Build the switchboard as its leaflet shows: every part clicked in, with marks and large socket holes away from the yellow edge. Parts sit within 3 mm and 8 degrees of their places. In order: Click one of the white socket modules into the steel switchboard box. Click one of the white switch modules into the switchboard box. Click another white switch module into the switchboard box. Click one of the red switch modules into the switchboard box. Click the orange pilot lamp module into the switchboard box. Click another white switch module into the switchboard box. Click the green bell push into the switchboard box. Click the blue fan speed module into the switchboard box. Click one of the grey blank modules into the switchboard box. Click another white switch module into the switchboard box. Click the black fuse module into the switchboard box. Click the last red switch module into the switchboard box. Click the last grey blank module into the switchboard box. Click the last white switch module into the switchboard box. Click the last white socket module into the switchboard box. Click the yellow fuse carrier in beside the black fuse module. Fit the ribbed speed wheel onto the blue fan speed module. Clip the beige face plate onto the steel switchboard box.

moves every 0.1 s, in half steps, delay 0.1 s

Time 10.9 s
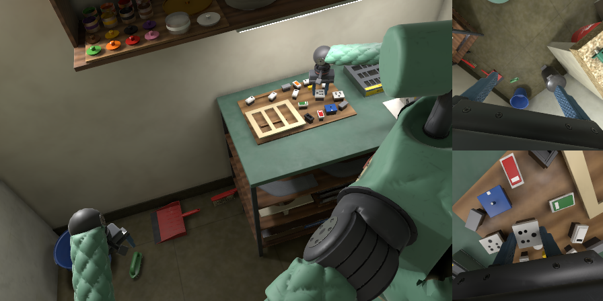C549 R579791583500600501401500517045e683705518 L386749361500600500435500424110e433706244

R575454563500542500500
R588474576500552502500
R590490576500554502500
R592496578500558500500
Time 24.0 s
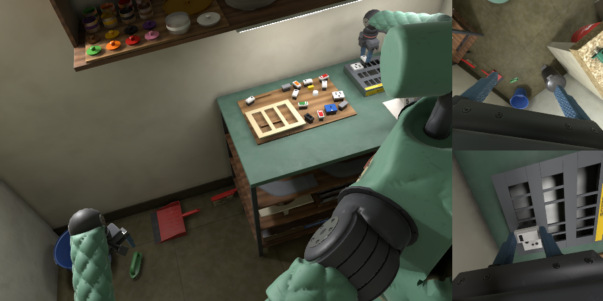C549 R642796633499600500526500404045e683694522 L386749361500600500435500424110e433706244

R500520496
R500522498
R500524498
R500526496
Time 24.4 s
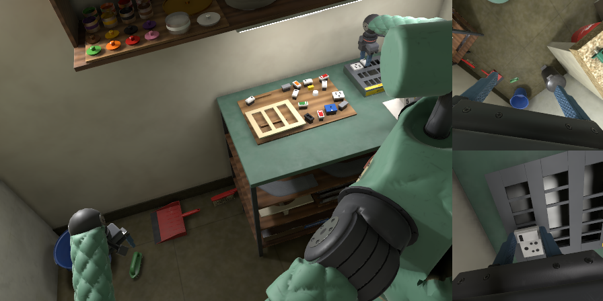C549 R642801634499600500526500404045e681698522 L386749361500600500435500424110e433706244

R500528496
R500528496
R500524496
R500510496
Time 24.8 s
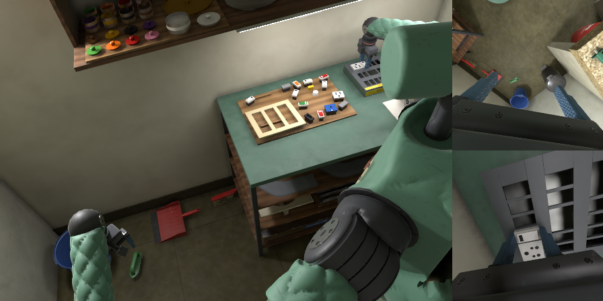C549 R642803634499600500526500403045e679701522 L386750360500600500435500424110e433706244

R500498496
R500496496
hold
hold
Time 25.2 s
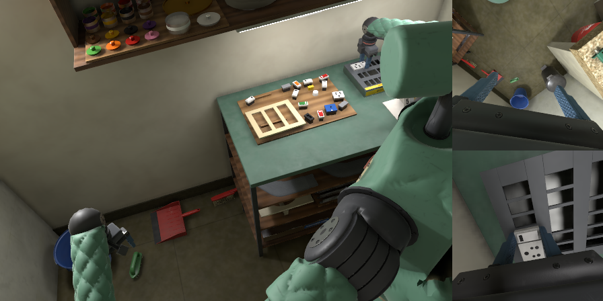C549 R642803634499600500526500404045e680700522 L386749361500600500435500424110e433706244

hold
R500496496500500500510
hold
hold
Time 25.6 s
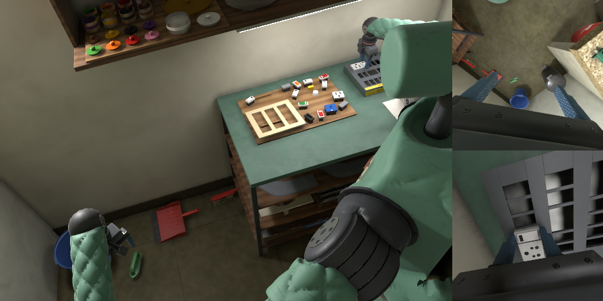C549 R642803634500600500526500404051e680700522 L386749361500600500435500424110e433706244

hold
R502490496502500500503
R502476496
R496460494500502500500
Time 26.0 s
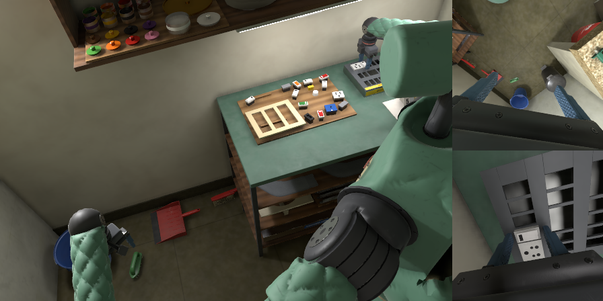C549 R642801633500600501526501404058e682698522 L386749361500600500435500424110e433706244

R467448484500506502500
R436444469500510500500
R410458458500516500500
R394478453500520500500e482508509
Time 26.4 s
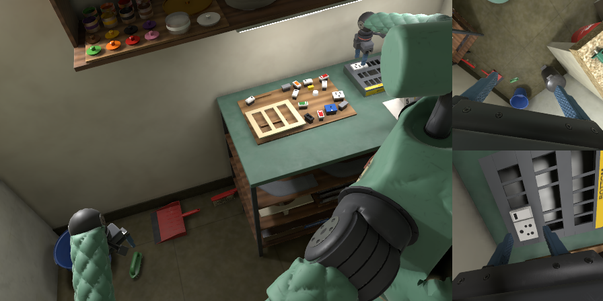C549 R626791627500600501517501401058e685692522 L386749361500600500435500424110e433706244

R386490451498524500500e471518511
R384494451498526502500e466530510
R386496451500526502500
R387496449500526500500
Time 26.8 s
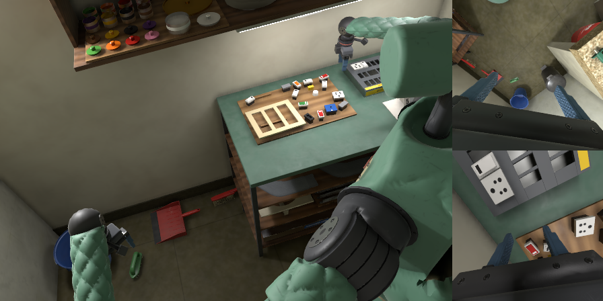C549 R604791618499600500499500400058e680696523 L386749361500600500435500424110e433706244

R387494449500526500500
R387496449500524502500
R388496451500524502500
R390496451498524500500
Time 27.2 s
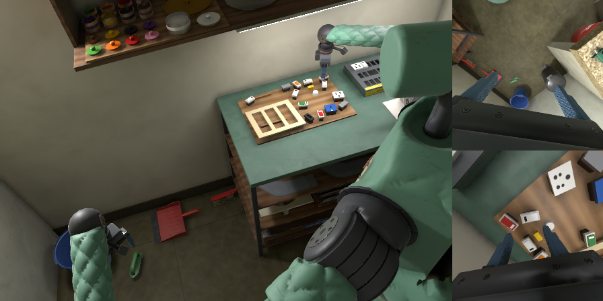C549 R578791607499600501480501402058e672704525 L386749361500600500435500424110e433706244

R388496451500524500500
R390500451500522500500
R406506458500518500500
R428510467500512500500e440534507
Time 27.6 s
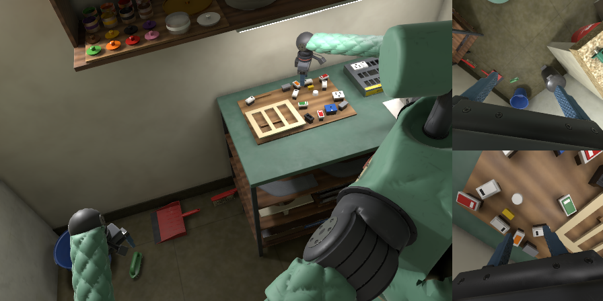C549 R555792597500600500464500407058e659713526 L386750361500600500435500424110e433706244

R457514478500506502500
R488518493500502502500
R500512498
R502502498500500500500
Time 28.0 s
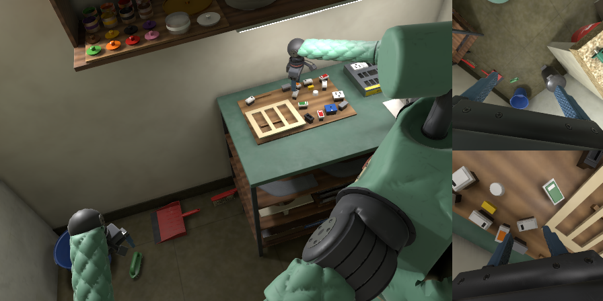C549 R549795595499600500461500408058e655716527 L386749361500600500435500424110e433706243

hold
hold
hold
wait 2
R504498500
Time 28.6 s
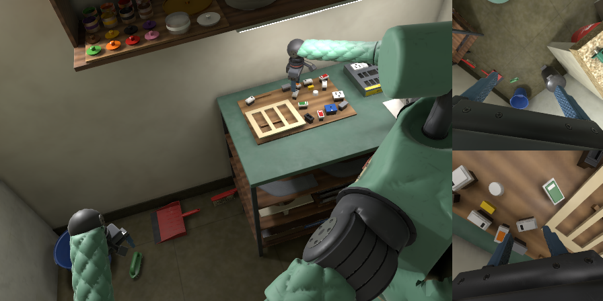C549 R549795595499600500461500408058e655716527 L386750361500600500435500424110e433706243

hold
hold
hold
R502516498
R502536498
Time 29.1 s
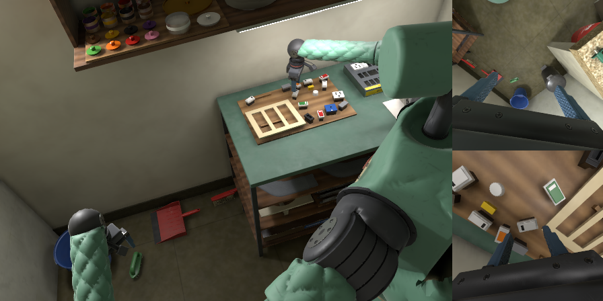C549 R549796595499600500461500408058e655717526 L386749361500600500435500424110e433706243

R500542498
R500534498
R502524498
R502510498
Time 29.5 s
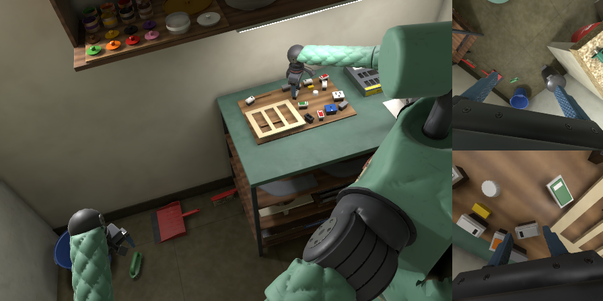C549 R549805595499600500461500408058e652721525 L386750361500600500435500424110e433706243

R502502498
R502498498502500500460
R502498498500500500460
R500496498500500500460
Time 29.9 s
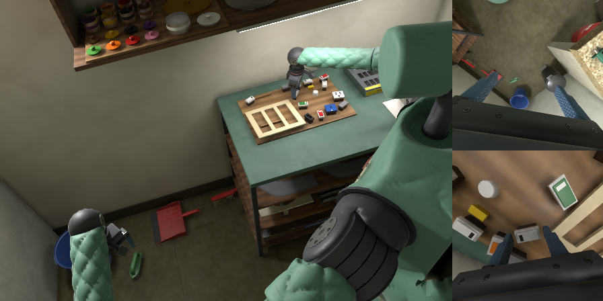C549 R550806595499600501461500408058e652721525 L386749361500600500435500424110e433706243

R500496500
R502496500500500500490
R502496498500500500490
R502494498500500500490
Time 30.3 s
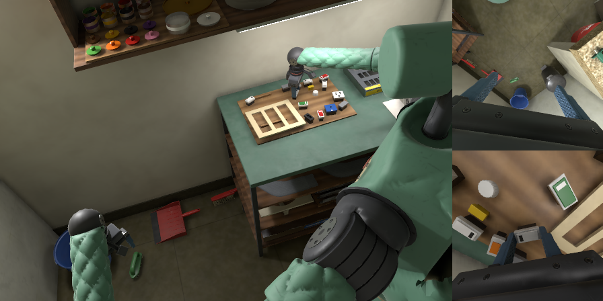C549 R549806595500600500461500408045e652721525 L386750361500600500435500424110e433706243

R502480498
R504460500
R514432503500498500500
R532414508500494500500
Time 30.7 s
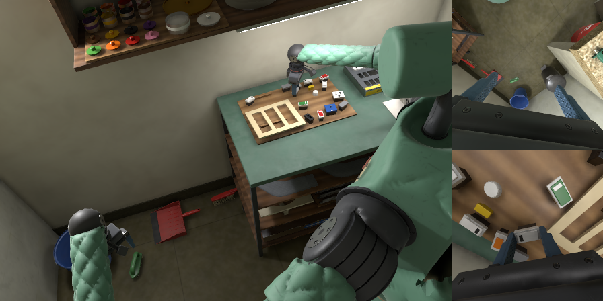C549 R551798595500600500462500408045e655717526 L386750361500600500435500424110e433706243

R565426523500488500500
R598454535500484500500
R614478543500480500500
R614492545500478500500
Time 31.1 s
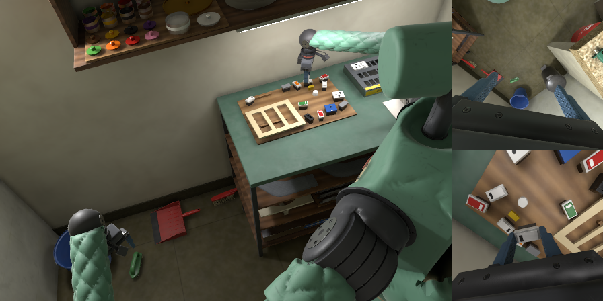C549 R573787604500600501475501403045e668706526 L386749361500600500435500424110e433706243

R616498547500478500500e538466494
R612498543500478500500e532466496
R614496543500476498500
R612496543500476498500
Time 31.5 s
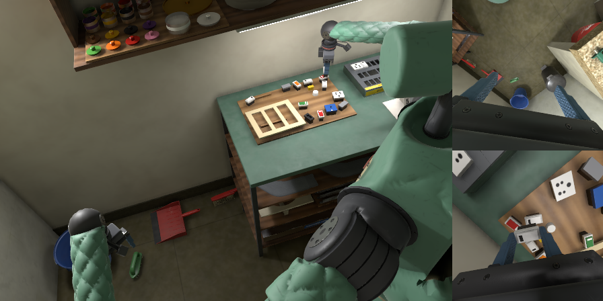C549 R598788614500600500493500400045e678697524 L386749361500600500435500424110e433706244

R612494543502476500500
R612494541502478500500
R612494541500478500500
R612496543500478500500
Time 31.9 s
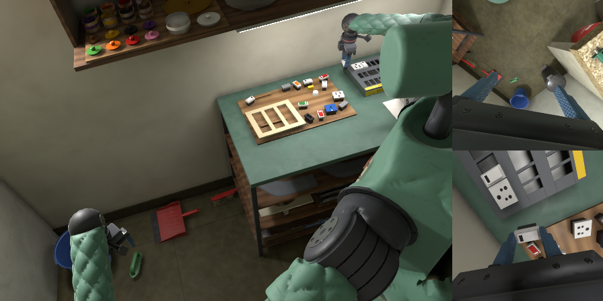C549 R620787623500600500509500400045e685690522 L386749361500600500435500424110e433706244

R612498543502480500500
R610500541502480498500
R596506534502484498500
R571512525500490500500
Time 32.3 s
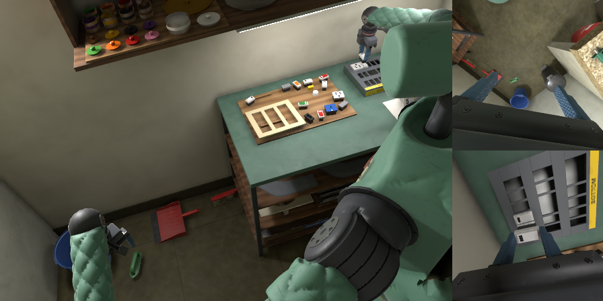C549 R645789634500600500524500403045e686689522 L386749361500600500435500424110e433706244

R541516512500494500500
R514518503
R502510498502498498500
R500500496
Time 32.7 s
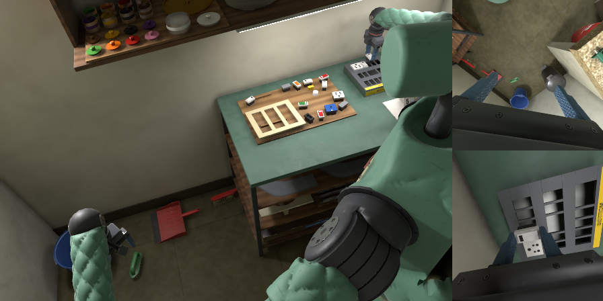C549 R648793635500600500526500404045e685693522 L386749361500600500435500424110e433706244

hold
hold
hold
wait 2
R500494496
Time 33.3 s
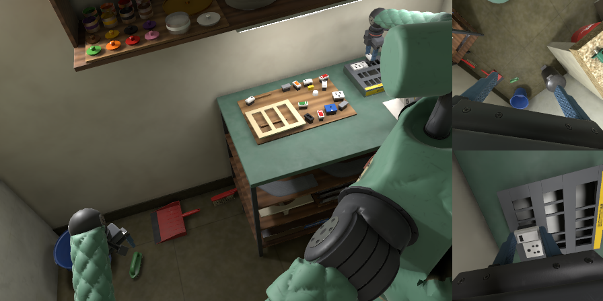C549 R648793635500600500526500404045e685693522 L386749361500600500435500424110e433706244

hold
hold
hold
R500504496500500502500
R500514496
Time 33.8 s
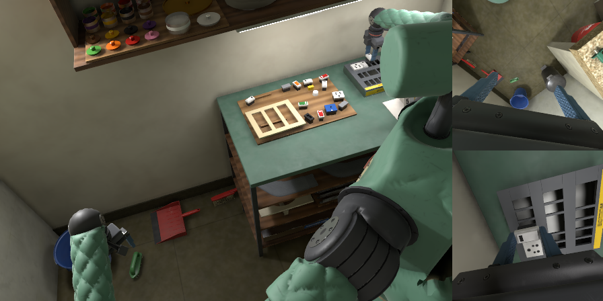C549 R648793635499600500526501404045e685693522 L386749361500600500435500424110e433706244

R500520496
R500522496
R500522496
R500524496e472528509
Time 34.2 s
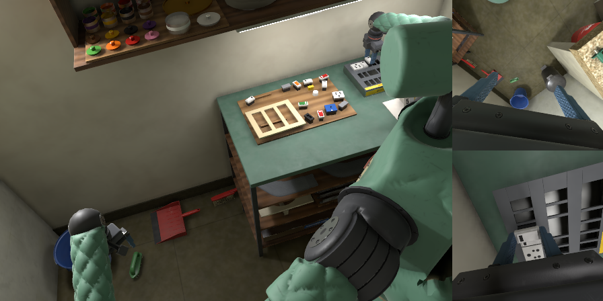C549 R648799635499600500526500404045e683697522 L386749361500600500435500424110e433706244

R500526496e472530507
R500528496e472530507
R500530496
R500524496
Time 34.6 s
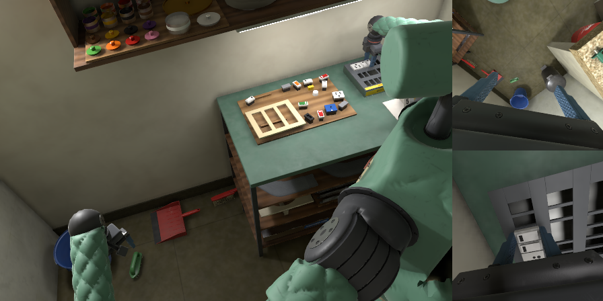C549 R648803635499600500526501404045e680700522 L386749361500600500435500424110e433706244

R500510496
R500498496
R500496496
hold
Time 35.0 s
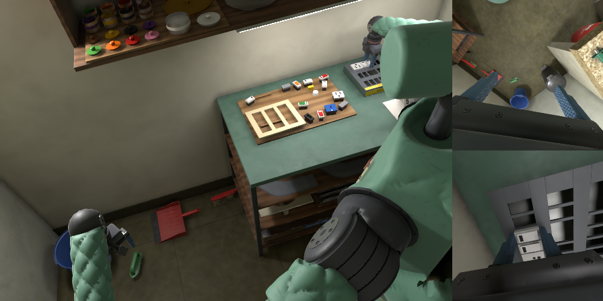C549 R648803635499600500526500404045e681699522 L386749361500600500435500424110e433706244

hold
hold
R498496496500500500510
hold
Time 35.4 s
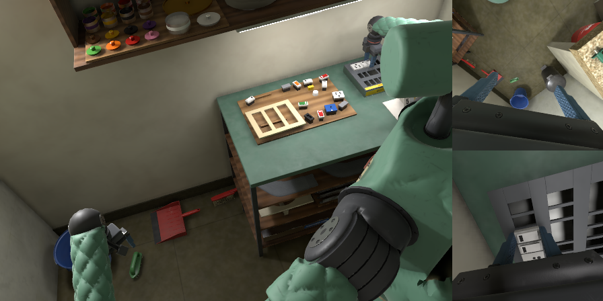C549 R648803635499600500526500404046e681699522 L386749361500600500435500424110e433706244

hold
R502494496
R502490496500500500507
R502478496
